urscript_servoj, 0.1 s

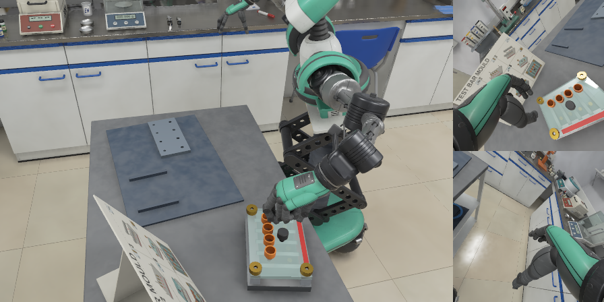R joints 16 79 38 137 86 -99 40, 390 -308 207, 0 0 -100, 100 0 0, 96, tips 15 -12 123, 21 106 124, 4 106 125, -13 107 122, -28 104 102. L joints 57 107 -30 37 119 -90 -57, 263 783 218, 1 -1 -100, -100 -2 -1, 35, tips 15 -21 124, 24 -72 125, 7 -71 125, -10 -40 66, -21 -39 59. Torso joints 161. Base. Camera 398 1369 844, 0 -79 -61, -100 -2 3
servoj([0.2745, 1.3816, 0.6692, 2.3946, 1.5038, -1.7219, 0.7059]) # right
rq_move(0) # right
set_thumb([0.015, -0.012, 0.123]) # right
set_index([0.021, 0.106, 0.124]) # right
set_middle([0.004, 0.106, 0.125]) # right
set_ring([-0.013, 0.107, 0.122]) # right
set_little([-0.028, 0.104, 0.102]) # right
servoj([0.9889, 1.8708, -0.5287, 0.6458, 2.0840, -1.5638, -0.9938]) # left
rq_move(161) # left
set_thumb([0.015, -0.021, 0.124]) # left
set_index([0.024, -0.072, 0.125]) # left
set_middle([0.007, -0.071, 0.125]) # left
set_ring([-0.010, -0.040, 0.066]) # left
set_little([-0.021, -0.039, 0.059]) # left
set_torso([0.161])
set_base([0.000, 0.000, 0.0000])

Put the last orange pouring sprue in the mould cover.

halt
